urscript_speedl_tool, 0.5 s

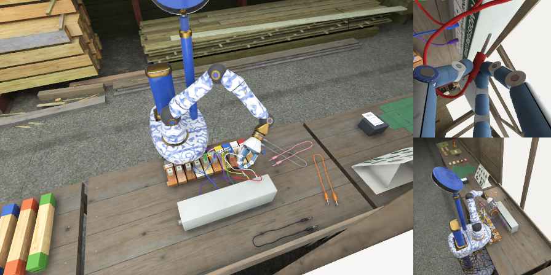R 143 878 544, -51 54 -67, 5 -76 -65, 5, tips 0 -22 146, 7 1 148, -2 1 145. Base. Camera 1092, -2 77 64, 100 3 0

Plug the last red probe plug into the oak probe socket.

speedl(in_tool([-0.004, -0.127, -0.216, -0.29, 0.12, -1.04]), a=5)
rq_move(221)
set_thumb([0.000, 0.000, 0.000])
set_index([0.000, 0.000, 0.000])
set_middle([0.000, 0.000, 0.000])
set_base([0.000, 0.000, 0.000])
